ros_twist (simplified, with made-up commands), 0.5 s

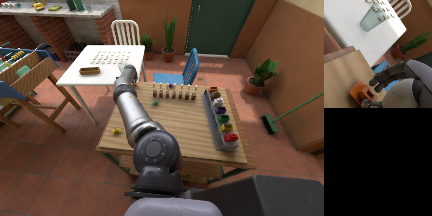R 325 -757 819, 0 0 -100, 17 -98 0, 22, tips 12 22 104, 20 56 105, 5 57 105, -8 34 55. Base. Head -85 52. Camera 57 -78 1418, 5 -61 -79, -100 -9 0

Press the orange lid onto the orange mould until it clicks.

twist: {linear: {x: 0.001, y: -0.001, z: -0.006}, angular: {x: 0.00, y: 0.00, z: 0.00}}
gripper: {position: 0.000}
thumb: {thumb_x: 0.000, thumb_y: 0.009, thumb_z: 0.001}
index: {index_x: 0.000, index_y: -0.014, index_z: 0.000}
middle: {middle_x: 0.000, middle_y: -0.014, middle_z: 0.000}
ring: {ring_x: 0.000, ring_y: 0.000, ring_z: 0.000}
cmd_vel: {linear: {x: 0.000, y: 0.000}, angular: {z: 0.000}}
head: {pan: 0.00, tilt: 0.00}
